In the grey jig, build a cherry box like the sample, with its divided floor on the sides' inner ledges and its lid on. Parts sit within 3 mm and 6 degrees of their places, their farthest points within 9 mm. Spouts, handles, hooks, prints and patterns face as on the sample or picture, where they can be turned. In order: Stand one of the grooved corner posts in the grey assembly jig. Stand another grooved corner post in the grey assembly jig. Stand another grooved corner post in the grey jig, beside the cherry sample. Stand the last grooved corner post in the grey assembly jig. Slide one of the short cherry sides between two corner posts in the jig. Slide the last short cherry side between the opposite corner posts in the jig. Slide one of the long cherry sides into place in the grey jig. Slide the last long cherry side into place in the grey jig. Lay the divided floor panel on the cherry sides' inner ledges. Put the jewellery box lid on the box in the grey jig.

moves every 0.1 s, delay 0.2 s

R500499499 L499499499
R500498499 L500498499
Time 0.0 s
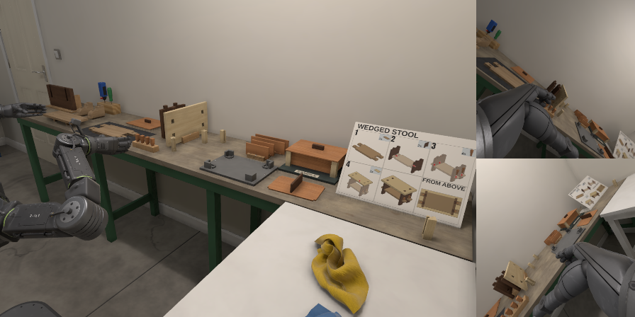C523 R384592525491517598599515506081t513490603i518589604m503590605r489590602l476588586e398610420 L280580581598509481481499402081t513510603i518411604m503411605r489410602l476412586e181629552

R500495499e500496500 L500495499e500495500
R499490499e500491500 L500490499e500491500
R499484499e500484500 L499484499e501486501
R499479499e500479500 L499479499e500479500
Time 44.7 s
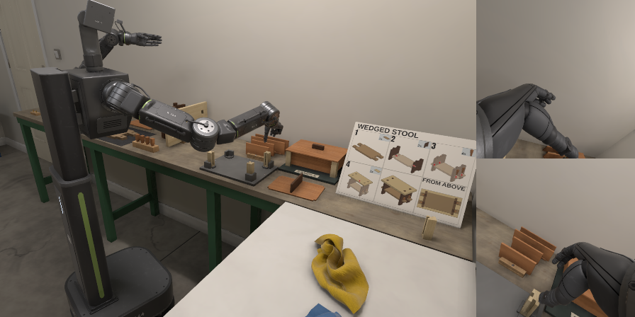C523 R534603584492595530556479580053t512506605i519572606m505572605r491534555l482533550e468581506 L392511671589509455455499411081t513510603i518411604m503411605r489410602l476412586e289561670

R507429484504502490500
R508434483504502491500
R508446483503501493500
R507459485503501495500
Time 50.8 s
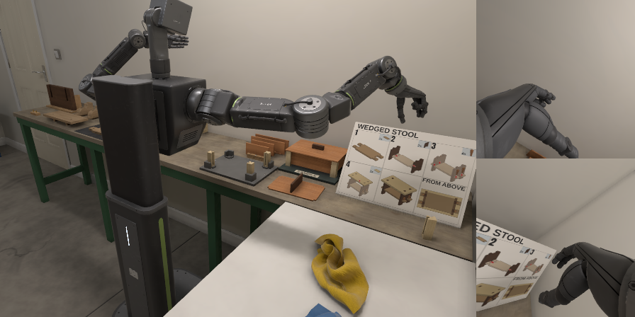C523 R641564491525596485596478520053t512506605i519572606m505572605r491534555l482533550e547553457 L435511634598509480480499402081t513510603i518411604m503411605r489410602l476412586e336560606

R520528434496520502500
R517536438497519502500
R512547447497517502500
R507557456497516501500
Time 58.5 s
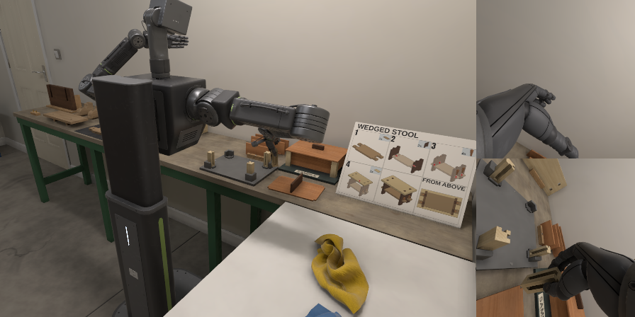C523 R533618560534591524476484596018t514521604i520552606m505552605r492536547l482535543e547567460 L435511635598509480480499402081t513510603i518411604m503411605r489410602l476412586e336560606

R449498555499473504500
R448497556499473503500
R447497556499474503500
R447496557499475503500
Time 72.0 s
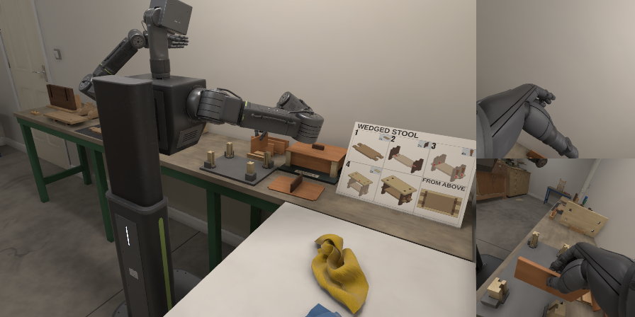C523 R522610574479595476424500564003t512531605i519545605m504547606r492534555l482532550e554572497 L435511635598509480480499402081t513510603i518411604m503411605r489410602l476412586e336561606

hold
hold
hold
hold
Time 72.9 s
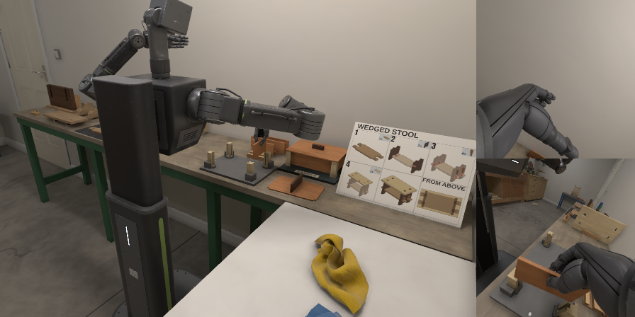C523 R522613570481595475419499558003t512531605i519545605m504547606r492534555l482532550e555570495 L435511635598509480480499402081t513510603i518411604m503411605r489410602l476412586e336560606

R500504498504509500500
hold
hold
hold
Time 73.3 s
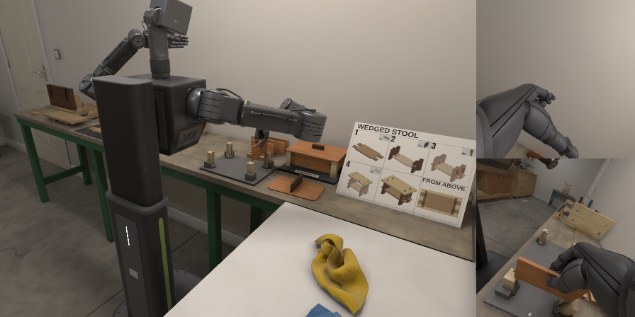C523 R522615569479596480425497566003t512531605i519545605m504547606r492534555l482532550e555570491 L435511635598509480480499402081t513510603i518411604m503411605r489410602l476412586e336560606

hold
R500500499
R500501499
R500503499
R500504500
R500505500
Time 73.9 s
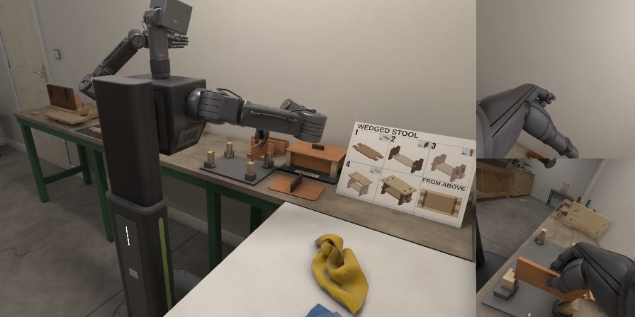C523 R522615569479596481425497566003t512531605i519545605m504547606r492534555l482532550e555570491 L435511635598509480480499402081t513510603i518411604m503411605r489410602l476412586e336560606

R499506499
hold
hold
hold
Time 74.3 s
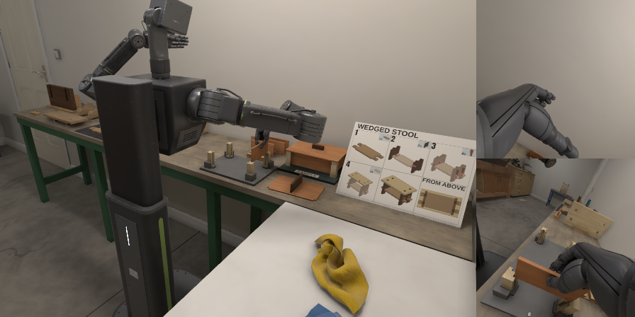C523 R522617570479596481425497566003t513531605i519545605m504547606r492534555l482532550e555571491 L435511635598509480480499402081t513510603i518411604m503411605r489410602l476412586e336560606

hold
R500500499
hold
R500501499t501508498i500496499m501496498
R500505499t503524490i498488495m500488494r500500498l500501498
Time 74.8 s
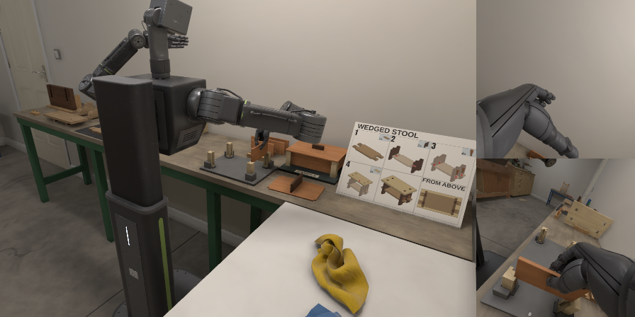C523 R522617570479596481425497566003t512531605i519545605m504547606r492534555l482532550e555571491 L435511635598509480480499402081t513510603i518411604m503411605r489410602l476412586e336560606

R500510499t506537477i496481490m499481488l501500498
R500515499t506541472i495478487m499479486r500500498
R499519499m499479486r500500498l501500498
R499520498r500500498
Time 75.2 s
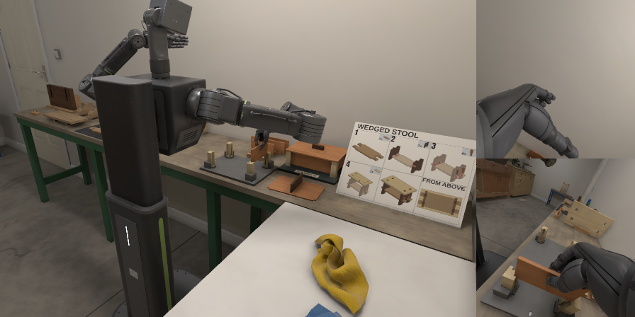C523 R522619570478596481425497567001t513533604i520545605m505547605r492534553l482533548e554572491 L435511635598509480480499402081t513510603i518411604m503411605r489410602l476412586e336560606

R499519498t507539473r500500498l500500498
R500515499i495477487r500500498l500500498
hold
Rr500500498l500500498
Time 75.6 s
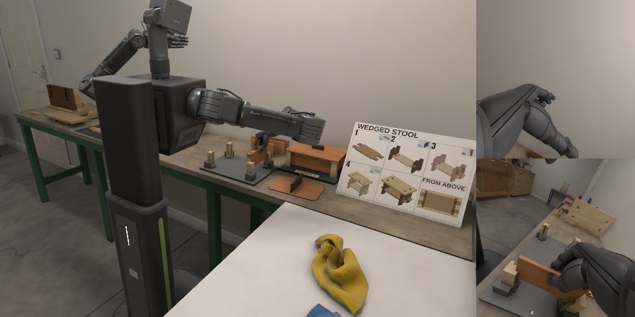C523 R522624569478596481425497566000t513533604i519545605m505547605r492534551l483533547e554574491 L435511635598509480480499402081t513510603i518411604m503411605r489410602l476412586e336560606

hold
Rr500500498l500501498
hold
hold
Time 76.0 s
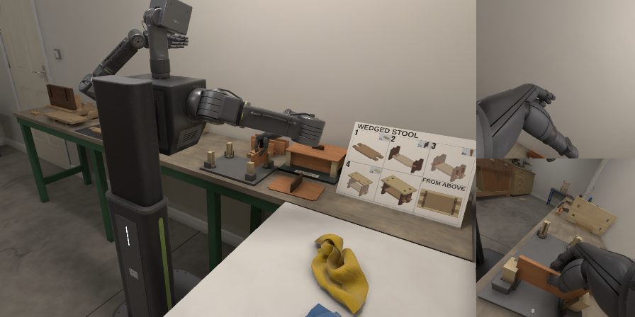C523 R522625570478596481425497566000t513533604i520545605m505547605r492534549l482533544e554574491 L435511635598509480480499402081t513510603i518411604m503411605r489410602l476412586e336560606

R499505498r499501499l500501499
R499508498
R499513498
R499514499
R500517500r500501499
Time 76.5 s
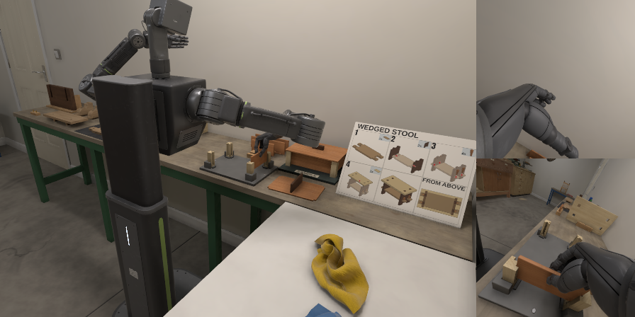C523 R522627569478596481425497566000t513533604i520545605m505547605r491535548l482535543e554575491 L434510634598509480480499402081t513510603i518411604m503411605r489410602l476412586e336560606

R499518499
R500516499
R500514499
hold
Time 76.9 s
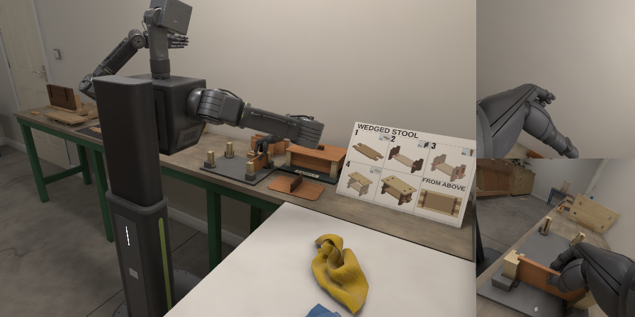C523 R522632569478596481425497566000t513533604i520545605m505547605r491536547l482535543e553577492 L435511635598509480480499402081t513510603i518411604m503411605r489410602l476412586e336560606

hold
hold
hold
R500503499t503522490i497488495m499489495
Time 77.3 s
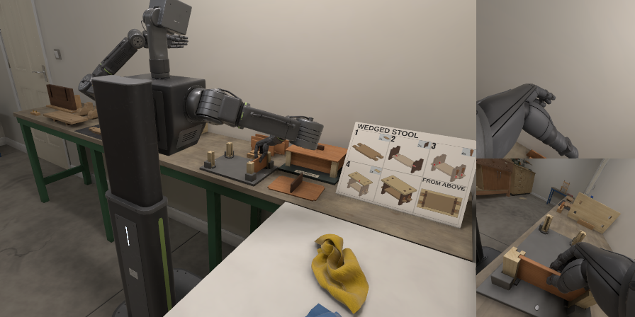C523 R522633569478596481425496566000t513533604i520545605m505547605r491536547l482535543e553577492 L435511634598509480480499402081t513510603i518411604m503411605r489410602l476412586e336560606

R500500499t499500500i500499500m500499500
Rt500499500i500501500m500501500
R500499499t500499500i501502500m501502500
R500497499t500499499i500502499m500502499e501495500
R499494499t500498500i500503500m500502500
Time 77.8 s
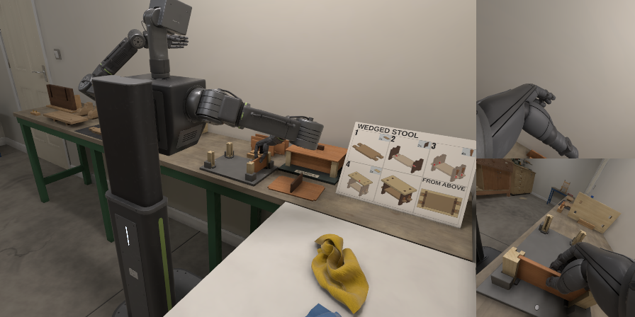C523 R522633569479596481425497566006t513530605i520547606m505549606r491536547l482535543e553577492 L435511635598509480480499402081t513510603i518411604m503411605r489410602l476412586e336560606

R499488499t500492500i500508500m500508500r500500502l500500502
R499482499t500492500i500508500r500499503l500499502
R500475503500502500500t500494500r500499506l500498505
R502471508500506501500i500503500m501502500r500499505l500499503
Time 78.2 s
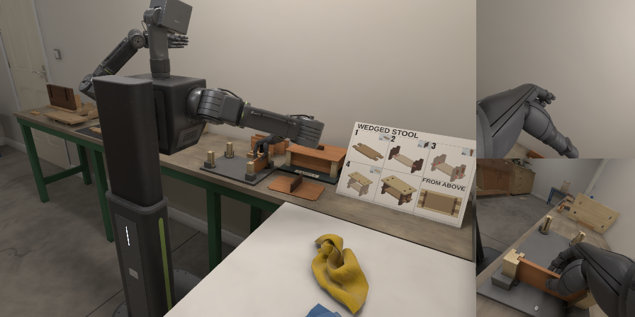C523 R522630569479596481425497566017t513524604i520553605m505555605r491535548l482534544e554575492 L435510635598509480480499402081t513510603i518411604m503411605r489410602l476412586e336561606

R503474519501512501500
R505479529501518502500l501500501
R505486536502522502500r500500502l501500501
R506490537503524503500
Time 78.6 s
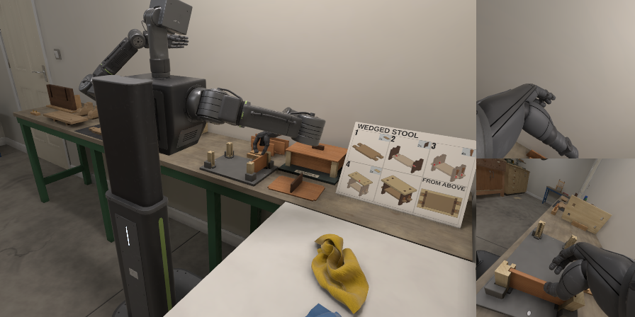C523 R523622574476596483432496573022t512522604i520556605m506557605r492534553l482533547e554573493 L435510635598509480480499402081t513510603i518411604m503411605r489410602l476412586e336561606

R506494536503525503500l500500501
R505496534504525503500l500500501
R505497532504525502500l500500501e500499509
R505498532504526502500l500500501e500498510
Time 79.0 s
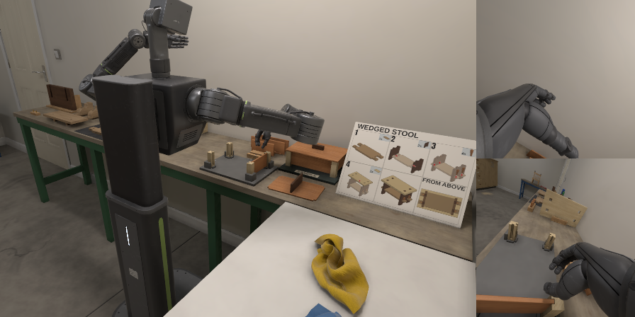C523 R525620586470595492453492588022t512522604i520556605m506557605r492534555l482533548e554574496 L435511635598509480480499402081t513510603i518411604m503411605r489410602l476412586e336561606

R505499531503526501500l500500501e500497512
R504499531501526501500e500496514
R504500531500526500500
R504500531499526500500
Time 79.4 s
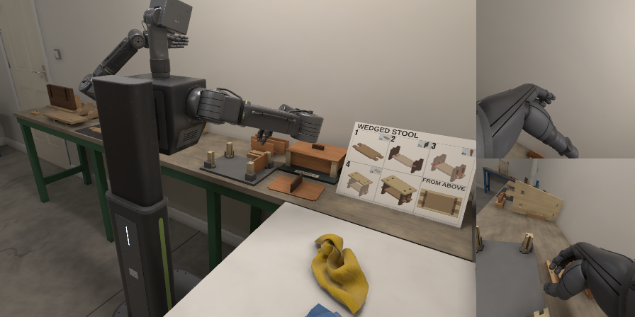C523 R526620596468595503478490597022t512522604i520556605m506557605r492534555l482533550e554573499 L435511635598509480480499402081t513510603i518411604m503411605r489410602l476412586e336561606

R504501531498526500500
R504501531497525500500
R504501532496525501500
R504502533496525501500
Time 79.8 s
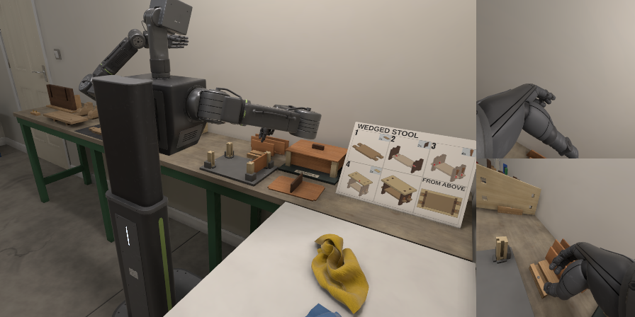C523 R528620606469595509505492600022t512522604i520556605m506557605r492534555l482533550e554572505 L435511635598509480480499402081t513510603i518411604m503411605r489410602l476412586e336561606

R504503534496526501500
R505504536497526501500
R505507538497526501500e486504538
R505510539498525501500
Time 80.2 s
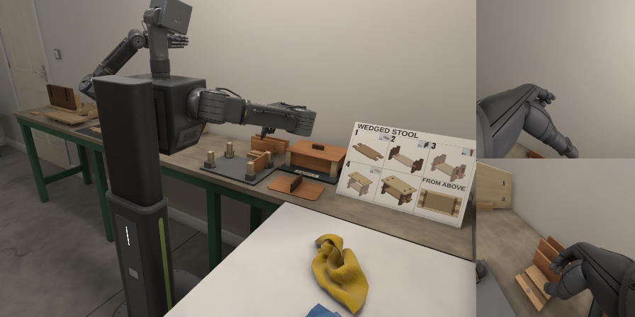C523 R529621617470595513531497595022t512522604i520556605m506557605r492534555l482533550e551573515 L435511635598509481481499402081t513510603i518411604m503411605r489410602l476412586e336561606

R504515533499522500500
R503518525500517500500
R502515514
R501510506
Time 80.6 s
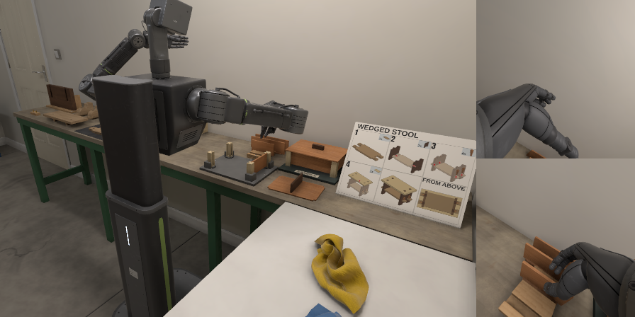C523 R531625628473595517553500585022t512522604i520556605m506557605r492534555l482533550e547575526 L435511635598509481481499402081t513510603i518411604m503411605r489410602l476412586e336560606

hold
hold
R500500499500501500500
hold
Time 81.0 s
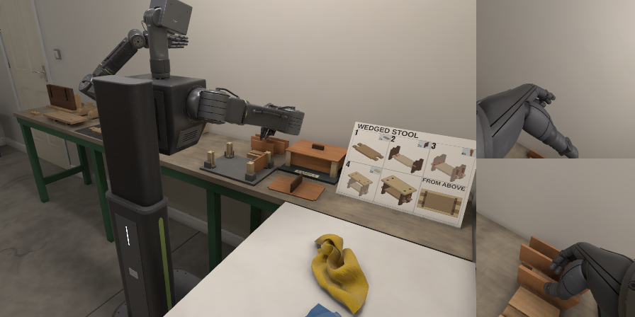C523 R531627630474595519556499583022t512522604i520556605m506557605r492534555l482533550e545577528 L435511635598509480480499402081t513510603i518411604m503411605r489410602l476412586e336561606

hold
hold
R501506498t500501500m500499500
R501513498i500499500
R501519498
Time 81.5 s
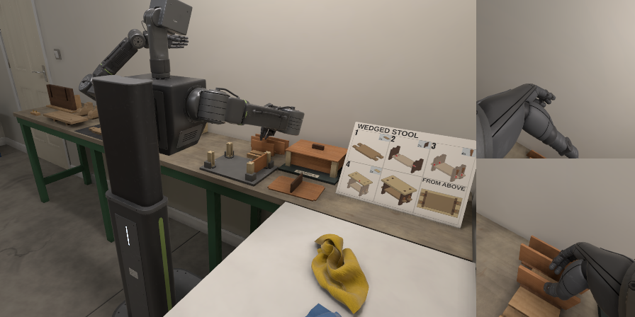C523 R531627630474595519557499582022t512522604i520556605m506557605r492534555l482533550e545577528 L435511635598509480480499402081t513510603i518411604m503411605r489410602l476412586e336561606

R500521499
R500518499
R500513499
hold
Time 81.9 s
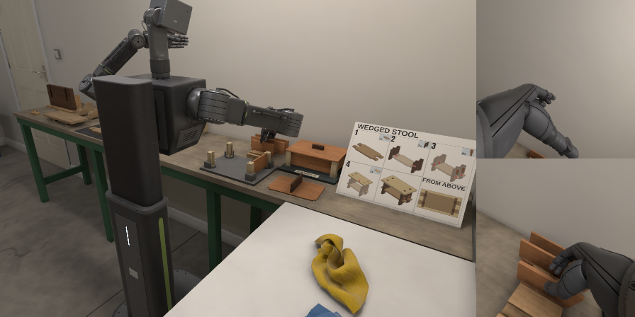C523 R531633630474595519557500582020t513523604i520555605m506556605r492534555l482533550e544580528 L435511635598509480480499402081t513510603i518411604m503411605r489410602l476412586e336561606

hold
hold
hold
Rt500506500i498495500m498494500
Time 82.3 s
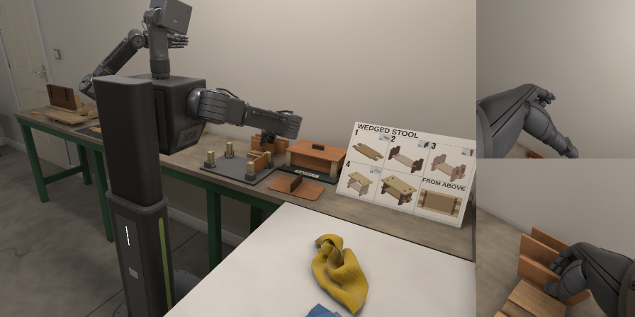C523 R531635630474595519557499582020t513523604i520555605m506556605r492534555l482533550e544581528 L435511635598509480480499402081t513510603i518411604m503411605r489410602l476412586e336561606

Rt501509500i498492500m498491500
Ri498492500
Ri499494500
Rt500502500
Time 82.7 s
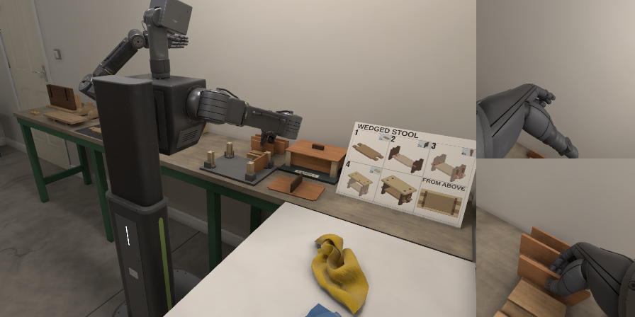C523 R531636630474595519557499582007t513530605i518549606m504549606r492534555l482533550e543581528 L435511635598509480480499402081t513510603i518411604m503411605r489410602l476412586e336561606

Rt500503500i500496499m500498499
Rt499505500i500495499m499497499
Rt499507499i499494498
Rt499509498i499493498m499496499
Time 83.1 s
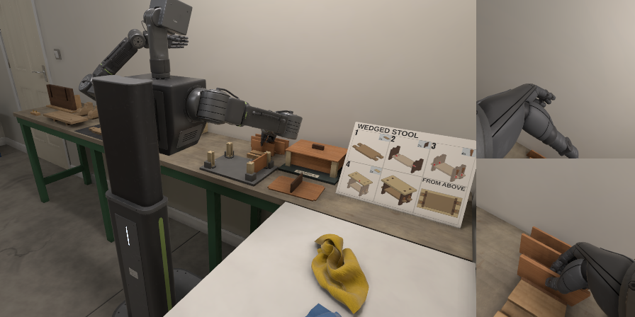C523 R531635630474595519557499582004t513530605i518547606m503547605r492534555l482533550e544581528 L435511635598509480480499402081t513510603i518411604m503411605r489410602l476412586e336561606

Rt500510496i499493497m500497498
Rt500511495m501497498
hold
hold
hold
